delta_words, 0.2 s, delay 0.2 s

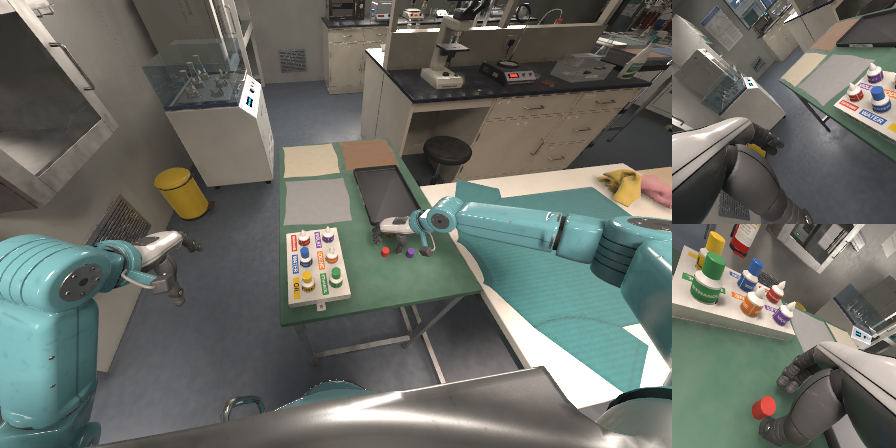R 160 576 396, 0 100 -1, -82 0 58, 45, tips 15 17 125, 21 76 126, 4 76 125. L -298 406 217, 0 100 0, 14 0 -99, 96, tips 15 12 123, 21 -106 124, 4 -106 125. Base. Head -8 50. Camera 1426, 0 77 64, 100 0 0

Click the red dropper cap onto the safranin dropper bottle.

R left 1 down 30 tipaway 0 open 1t500500500i500500500m500500500 L right 0 E499500
